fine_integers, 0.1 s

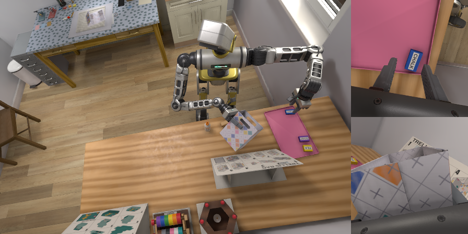R 461 123 157, 75 66 6, 46 -58 67, 80. L 320 422 98, 4 -6 -100, -99 -13 -3, 44. Base. Camera 894 -71 1178, -42 -17 -89, -7 98 -16
46112,12311,15706,16003,14282,22818,8016,31970,42218,9777,23477,-20572,1058,4366,0,0,0

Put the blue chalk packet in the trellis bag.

46118,12314,15756,15971,14294,22835,7813,30802,44458,6780,22858,-21484,13,4366,-15,-1,0
